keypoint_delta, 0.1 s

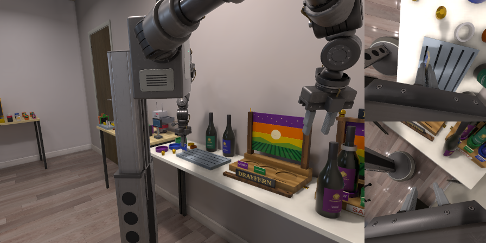R 359 151 589, 0 94 34, 100 0 -1, 40. L -7 444 1449, 0 100 0, 78 0 63, 4. Base. Camera 542, -1 19 98, 100 4 0

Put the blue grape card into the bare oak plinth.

R500500500 L526474474504501503497501498 B500500500
